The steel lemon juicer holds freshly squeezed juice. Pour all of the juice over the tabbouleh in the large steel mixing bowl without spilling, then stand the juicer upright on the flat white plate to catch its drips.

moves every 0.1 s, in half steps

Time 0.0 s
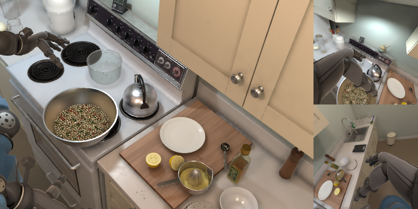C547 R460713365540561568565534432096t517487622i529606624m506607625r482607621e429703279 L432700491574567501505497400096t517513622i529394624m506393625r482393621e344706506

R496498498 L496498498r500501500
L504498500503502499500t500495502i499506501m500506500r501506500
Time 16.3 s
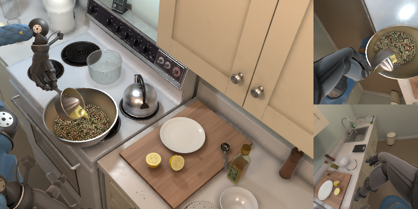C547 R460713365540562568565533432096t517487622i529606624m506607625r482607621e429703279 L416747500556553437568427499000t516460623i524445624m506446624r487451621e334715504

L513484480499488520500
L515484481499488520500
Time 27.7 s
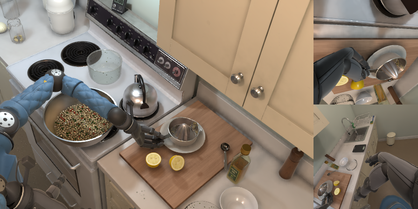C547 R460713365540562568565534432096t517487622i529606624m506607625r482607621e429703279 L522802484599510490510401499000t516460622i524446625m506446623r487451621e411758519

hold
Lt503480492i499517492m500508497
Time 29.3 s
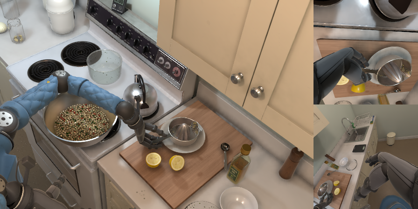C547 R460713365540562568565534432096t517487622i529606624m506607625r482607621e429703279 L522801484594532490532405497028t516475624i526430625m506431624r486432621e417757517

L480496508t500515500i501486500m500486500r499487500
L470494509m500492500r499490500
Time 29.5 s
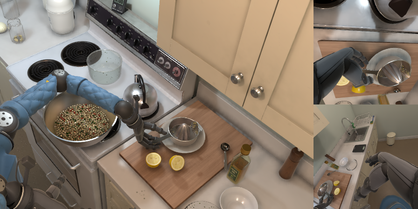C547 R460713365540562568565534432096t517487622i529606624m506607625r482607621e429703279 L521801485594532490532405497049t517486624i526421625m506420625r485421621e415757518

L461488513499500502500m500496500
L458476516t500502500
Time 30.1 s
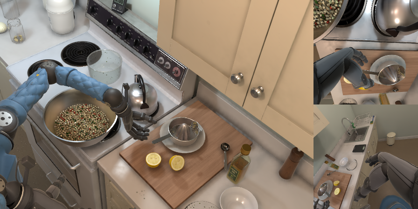C547 R460713365540562568565534432096t517487622i529606624m506607625r482607621e429703279 L509788489593536491536407497058t516490624i527416625m506416625r484416621e405750522

L479424500501500507500
L482428500501500507500
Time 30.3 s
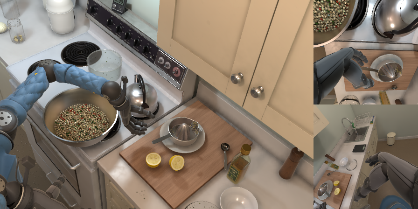C547 R460713365540562568565534432096t517487622i529606624m506607625r482607621e429703279 L506780490592539491539408496058t516490624i527416625m506416625r484416621e405749522

L485438499
L488452498501500503500
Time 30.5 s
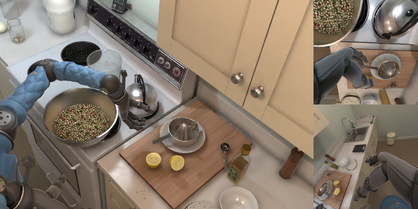C547 R460713365540562568565534432096t517487622i529606624m506607625r482607621e429703279 L505774490591541491541409496058t516490624i527416625m506416625r484416621e406748522

L491466500501500503500
L494478499
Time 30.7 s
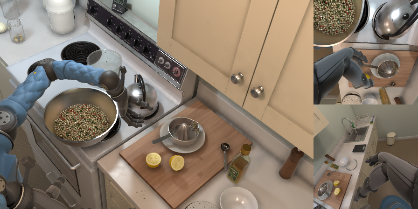C547 R460713365540562568565534432096t517487622i529606624m506607625r482607621e429703279 L504770490590542491542409496058t516490624i527416625m506416625r484416621e406747522

L496488498
hold
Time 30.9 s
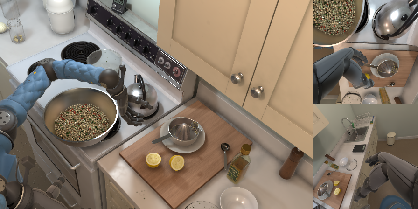C547 R460713365540562568565534432096t517487622i529606624m506607625r482607621e429703279 L504769490590542491542409496058t516490624i527416625m506416625r484416621e406747522

hold
hold
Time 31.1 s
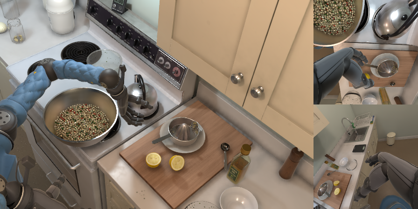C547 R460713365540562568565534432096t517487622i529606624m506607625r482607621e429703279 L504769490590542491542409496058t516490624i527416625m506416625r484416621e406747522

hold
hold
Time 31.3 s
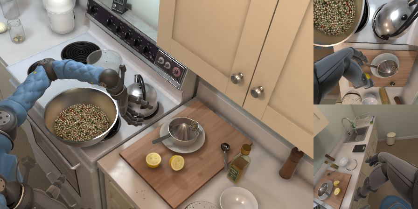C547 R460713365540562568565534432096t517487622i529606624m506607625r482607621e429703279 L504769490590542491542409496058t516490624i527416625m506416625r484416621e406747522

hold
hold
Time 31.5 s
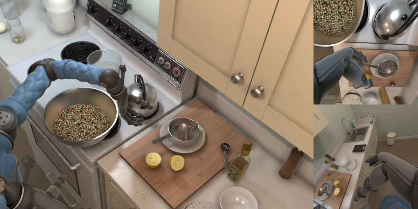C547 R460713365540562568565534432096t517487622i529606624m506607625r482607621e429703279 L504769490590542491542409496058t516490624i527416625m506416625r484416621e406747522

hold
hold
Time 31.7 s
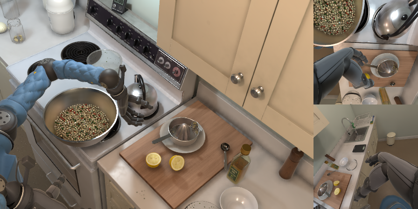C547 R460713365540562568565534432096t517487622i529606624m506607625r482607621e429703279 L504769490590542491542409496058t516490624i527416625m506416625r484416621e406747522

hold
hold
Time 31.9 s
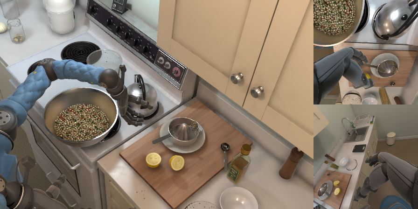C547 R460713365540562568565534432096t517487622i529606624m506607625r482607621e429703279 L504769490590542491542409496058t516490624i527416625m506416625r484416621e406747522

hold
hold
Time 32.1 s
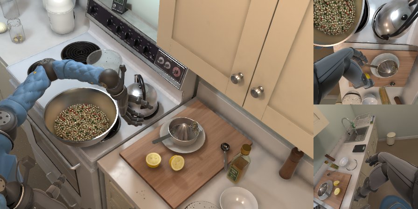C547 R460713365540562568565534432096t517487622i529606624m506607625r482607621e429703279 L504769490590542491542409496058t516490624i527416625m506416625r484416621e406747522

hold
hold
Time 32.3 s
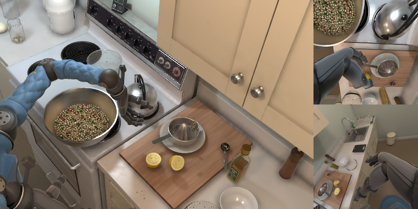C547 R460713365540562568565534432096t517487622i529606624m506607625r482607621e429703279 L504769490590542491542409496058t516490624i527416625m506416625r484416621e406747522

done
